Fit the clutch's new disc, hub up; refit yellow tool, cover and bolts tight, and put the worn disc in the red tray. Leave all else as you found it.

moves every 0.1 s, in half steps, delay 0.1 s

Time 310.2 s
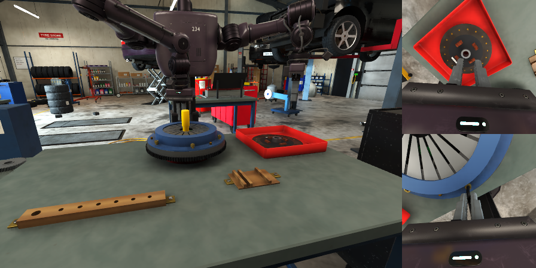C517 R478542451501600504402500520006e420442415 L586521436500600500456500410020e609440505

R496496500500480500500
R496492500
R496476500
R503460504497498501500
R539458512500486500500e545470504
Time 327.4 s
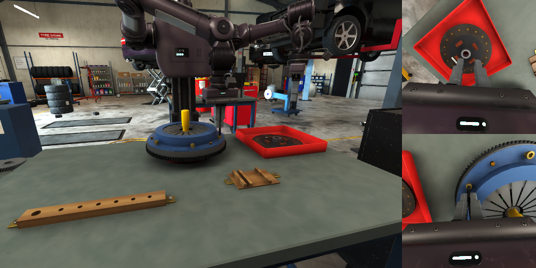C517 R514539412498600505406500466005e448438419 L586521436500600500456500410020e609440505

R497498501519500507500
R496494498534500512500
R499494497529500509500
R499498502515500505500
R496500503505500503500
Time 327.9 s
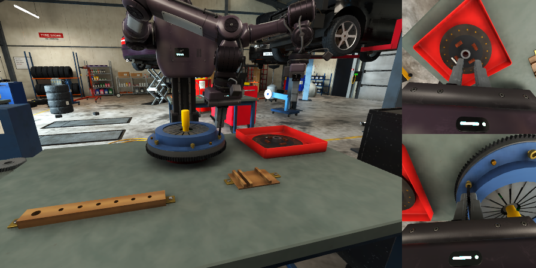C517 R514539412492597524406500466005e454441421 L586521436500600500456500410020e609440505

R496502503
R497502496
R498504495498498499500
R498504499488496497500
R497502505477496491500
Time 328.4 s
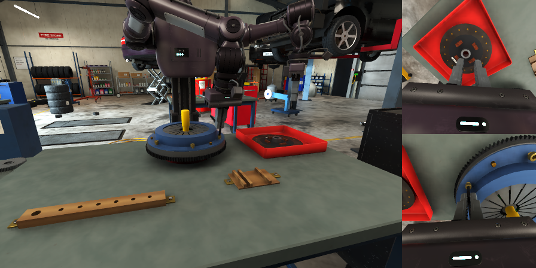C517 R514539411491597524406500465005e456442422 L586521436500600500456500410020e609440505

R497504507472504489500
R496502509477510489500
R497500507487506494500
R497500505496496498500
hold
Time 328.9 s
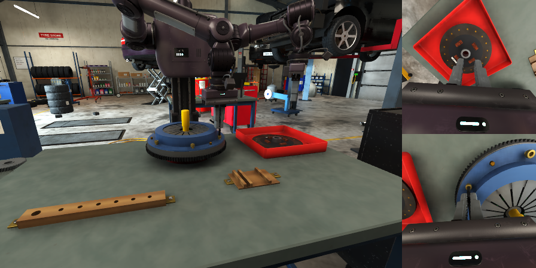C517 R514540412499600505406500466005e447439419 L586521436500600500456500410020e609440505

hold
hold
R500500504500526500500
R502502505502556501500e500520496
R505502504503580499500
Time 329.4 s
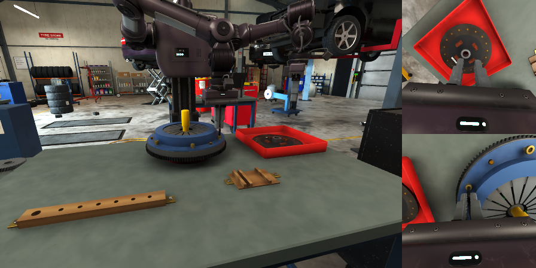C517 R514540412499600504402499479005e447440419 L586521436500600500456500410020e609440505

R505502503501586498540
R503500504501556498540
R500500504501522498540
R498500504503504499540
R497498501502500501540
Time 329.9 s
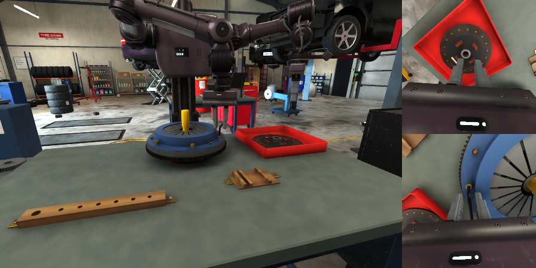C517 R515541413502600505404500528029e445445417 L586521436500600500456500410020e609439505

R496498500500500500540
R496500500498500499540
R497500501500500500540
R497498501500500500534
hold
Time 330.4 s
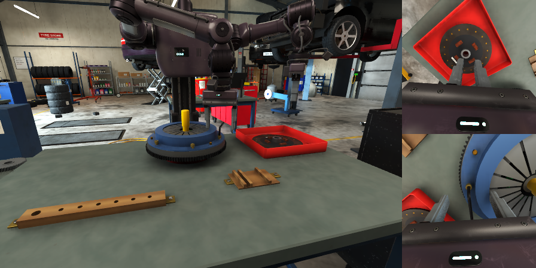C517 R515541413501600505404500528083e445445417 L586521436500600500456500410020e609439505

hold
hold
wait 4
R538500509494500499500
R577502515489500499500e580502527
R578500513492494498500e580498532
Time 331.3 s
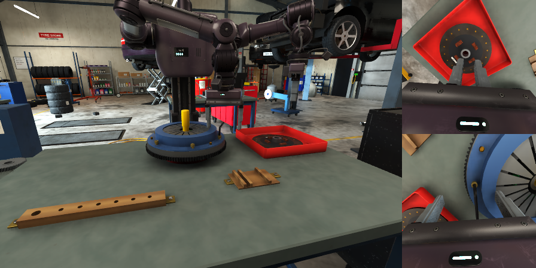C517 R523541414502600501404501528096e453445420 L586521436500600500456500410020e609440505

R560498500496488498500e559506526
R542498472498486499500e549510523
R523502447500486500500e542508523
R484502441500486500500
R449498453499486497500
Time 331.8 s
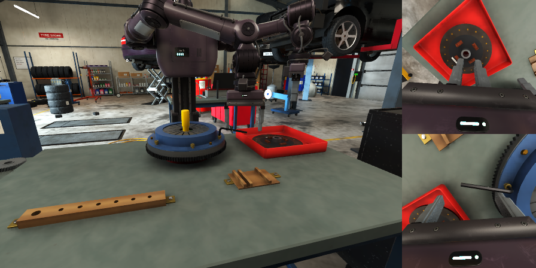C517 R534542407502600500401502517096e464446425 L586521436500600500456500410020e609439505

R432494490499488497500
R435492529500488500500
R464496562500486500500
R498500579500486500500
R535502566499486502500
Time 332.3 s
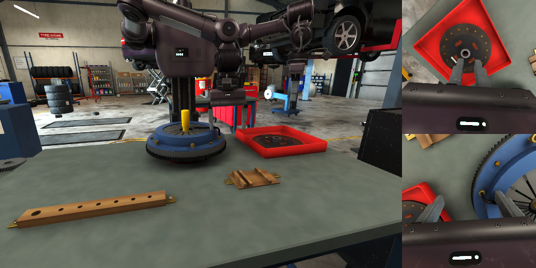C517 R521541411503600500400503504096e451443419 L586521436500600500456500410020e609440505

R562500538499486502500
R562500496500488500500
R546500460501488498500
R502500441501486498500
R462500440500486500500e486492493
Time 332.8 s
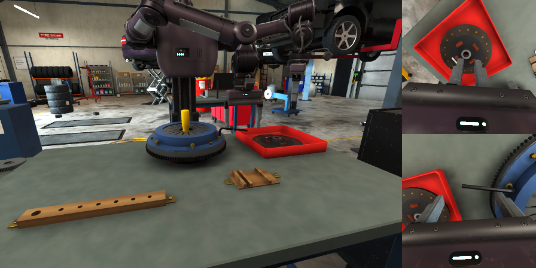C517 R535541412502600500400502491096e464444425 L587521436500600500456500410020e609440505

R446500461500488500500e471488486
R450498489500488500500
R465494503498492499500
R478492514498496499500
R476494531500488500500
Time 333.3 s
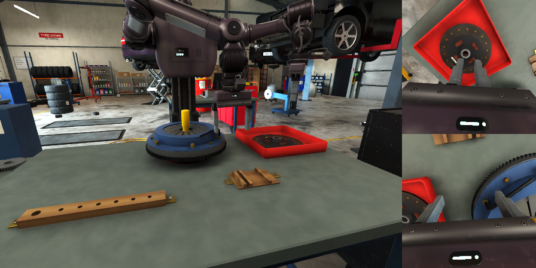C517 R524541405503600500402503481096e455441421 L586521436500600500456500410020e609440505

R473498547500478500500
R489502566500480500500
R510502576500484500500
R535500561500486500500
R551500533502488501500
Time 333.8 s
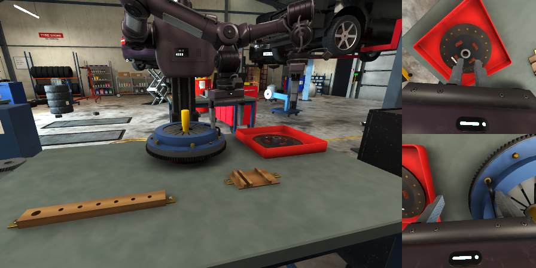C517 R524541421502600500407502464096e455439421 L586521436500600500456500410020e609440505

R555500497502488501500
R544500463502486501500
R510504436507486508500
R476508429513488515500
R459506452516492517500
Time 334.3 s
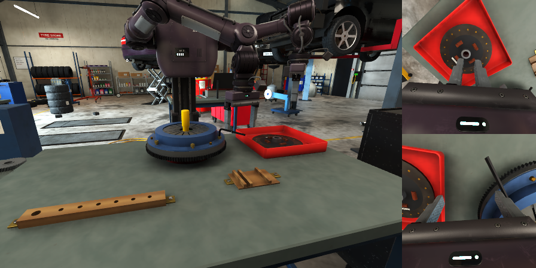C517 R531543411495600507412499453096e468443428 L586521436500600500456500410020e609440505

R457506484515498516500e526524515
R466504502506500510500e506518501
R474498508
R477494511
R478492514
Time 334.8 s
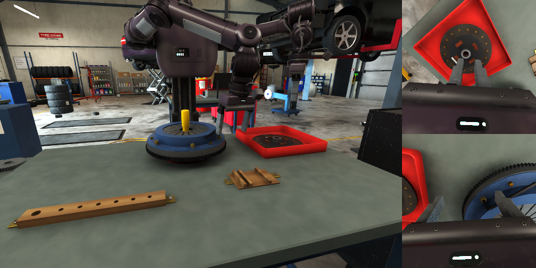C517 R524543409487598513413495451096e468445428 L586521436500600500456500410020e609440505

R485492508
R494496504
R498498504
hold
R493498505499498497500
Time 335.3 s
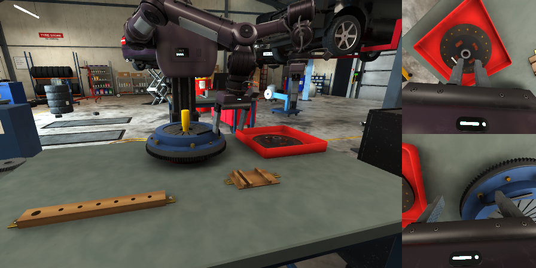C517 R522542410487598513413495451096e465444426 L586521436500600500456500410020e609440505

R482498520494486490500
R471494537485472480500e421486462
R470490548483466474500e408500460
R494492564489474481500e458510482
R525498572496482494500
